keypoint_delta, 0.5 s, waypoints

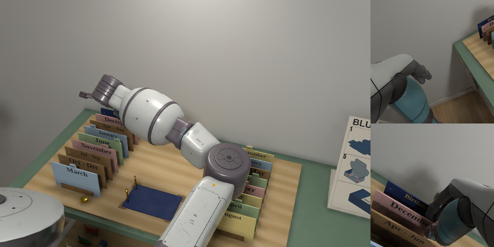R -199 865 1153, 4 100 8, 35 -9 93, 13, tips 21 41 153, 34 75 155, 9 75 154. L -709 741 991, 0 100 0, -21 0 -98, 119, tips 21 13 152, 30 -130 154, 6 -130 154. Base. Camera 985, 0 61 80, 100 -1 0

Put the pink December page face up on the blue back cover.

R500502501504499508497501490t500506500i500495500m500496500 L500501500
